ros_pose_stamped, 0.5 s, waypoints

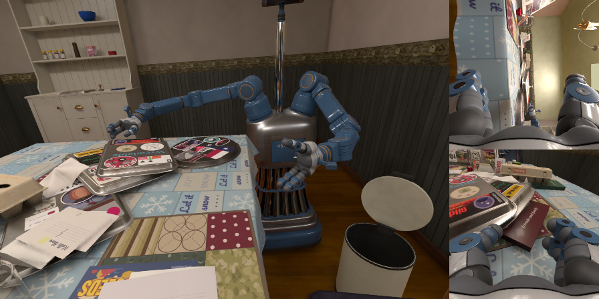R 240 -813 829, 90 -36 -24, -37 -93 3, 61, tips 0 -43 116, 15 41 117, -18 40 117. L 648 -186 804, 35 -94 0, 0 0 100, 115, tips 0 72 116, 15 -71 118, -15 -71 118. Camera 1192 -394 1092, -92 5 -38, 8 99 -6
right_pose: {position: {x: 0.2402, y: -0.8128, z: 0.8291}, orientation: {x: 0.774, y: -0.137, z: 0.604, w: 0.129}}
right_gripper: {position: 0.0606}
right_thumb: {thumb_x: 0.0000, thumb_y: -0.0429, thumb_z: 0.1162}
right_index: {index_x: 0.0152, index_y: 0.0406, index_z: 0.1174}
right_middle: {middle_x: -0.0183, middle_y: 0.0399, middle_z: 0.1174}
left_pose: {position: {x: 0.6479, y: -0.1855, z: 0.8044}, orientation: {x: 0.696, y: 0.123, z: 0.125, w: 0.696}}
left_gripper: {position: 0.1146}
left_thumb: {thumb_x: 0.0000, thumb_y: 0.0716, thumb_z: 0.1157}
left_index: {index_x: 0.0155, index_y: -0.0707, index_z: 0.1177}
left_middle: {middle_x: -0.0150, middle_y: -0.0708, middle_z: 0.1176}

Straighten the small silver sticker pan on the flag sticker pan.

right_pose: {position: {x: 0.2576, y: -0.8394, z: 0.8355}, orientation: {x: 0.750, y: -0.296, z: 0.585, w: 0.089}}
right_gripper: {position: 0.0655}
right_thumb: {thumb_x: 0.0000, thumb_y: -0.0446, thumb_z: 0.1161}
right_index: {index_x: 0.0152, index_y: 0.0435, index_z: 0.1173}
right_middle: {middle_x: -0.0148, middle_y: 0.0431, middle_z: 0.1178}
left_pose: {position: {x: 0.6482, y: -0.1852, z: 0.8041}, orientation: {x: 0.696, y: 0.123, z: 0.125, w: 0.696}}
left_thumb: {thumb_x: 0.0000, thumb_y: 0.0713, thumb_z: 0.1162}
left_index: {index_x: 0.0154, index_y: -0.0706, index_z: 0.1177}
left_middle: {middle_x: -0.0150, middle_y: -0.0707, middle_z: 0.1177}
